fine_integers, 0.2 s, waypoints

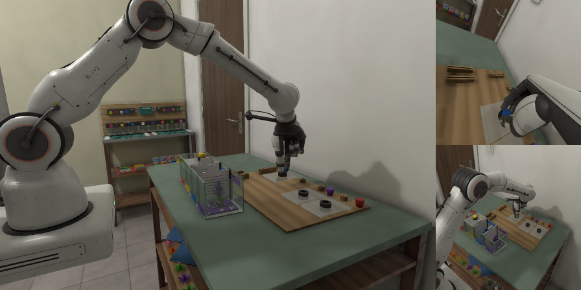R 767 90 93, 1 0 -100, 71 71 1, 12, tips 22 50 176, 34 82 178, 7 84 177, -14 61 79, -31 59 72. Base. Camera 229 -618 353, 37 91 -19, 92 -38 -4
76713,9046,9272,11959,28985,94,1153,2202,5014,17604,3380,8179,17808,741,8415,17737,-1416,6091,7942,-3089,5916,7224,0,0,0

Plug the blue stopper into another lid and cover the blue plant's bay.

68933,11158,15272,11975,28990,43,56,2408,8017,16405,3090,6657,17179,745,6817,17034,-1476,6013,7946,-2999,5857,7380,-21,34,-1
